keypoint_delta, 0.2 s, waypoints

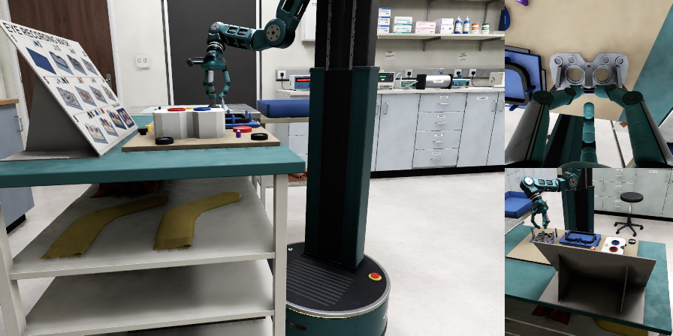R -142 58 1319, 0 100 0, 21 0 98, 24, tips 0 -21 152, 18 10 152, -18 10 153. Base. Camera 1014, 0 26 97, 100 1 0

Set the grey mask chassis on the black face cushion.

R500500499499500497501500506t500499500i501501500m500500500 B500500500
